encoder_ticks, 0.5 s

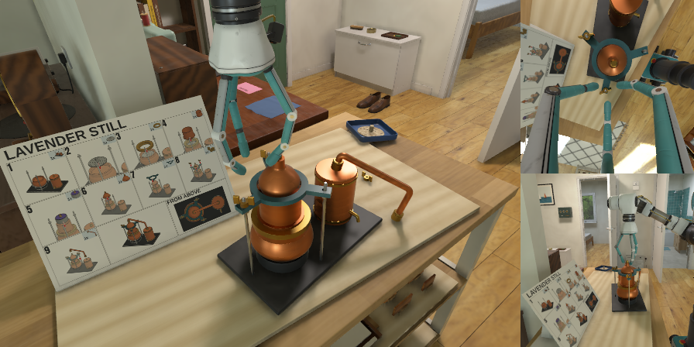R joints 128 17 -104 88 -60 87 84, 488 60 1048, 0 0 -100, -96 29 0, 41, tips 0 -26 199, 24 13 199, -22 14 199. Torso joints 264. Base. Camera 145 322 1329, 63 -51 -58, -66 -75 -7
3502,2236,864,3050,1363,3042,3005,41,0,-26,199,24,13,199,-22,14,199,264,0,0,2048

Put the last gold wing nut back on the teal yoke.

3494,2444,891,3139,1309,3121,2673,41,0,-27,199,23,13,199,-24,14,200,264,0,0,2048
